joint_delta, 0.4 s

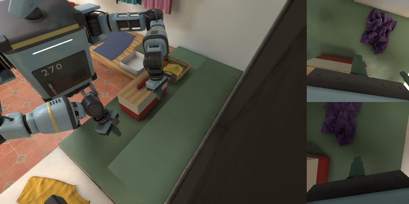R joints 101 16 -102 95 -114 64 -122, 507 9 137, 33 18 -93, 47 -88 -1, 0. L joints 112 49 -100 100 -96 78 -120, 530 270 224, 21 2 -98, 14 -99 1, 0. Torso joints 486. Base. Camera 872 -122 817, -44 45 -78, 70 71 1

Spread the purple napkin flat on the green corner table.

R481450495443475503546500 L500501500500500500500500 B500500500
